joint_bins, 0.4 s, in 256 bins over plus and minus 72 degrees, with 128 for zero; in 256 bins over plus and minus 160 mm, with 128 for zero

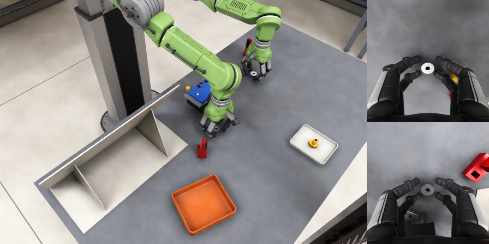R joints -10 36 20 19 154 89 -98, 618 -105 15, 0 0 -100, -15 -99 0, 30, tips 19 -23 147, 18 23 146, -18 23 146, -18 -22 146. L joints 3 20 2 71 142 114 140, 545 218 15, 0 0 -100, -100 0 0, 28, tips 18 23 146, 18 -21 146, -18 -23 146, -18 21 146. Torso joints 847. Base. Camera 948 -607 828, -42 43 -80, 71 70 1

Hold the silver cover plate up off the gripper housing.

128 119 142 131 124 139 124 55 128 131 128 128 126 128 128 125 128 128 130 128 128 125 133 133 122 139 122 41 128 125 128 128 131 128 128 134 127 128 125 128 128 128 128 128
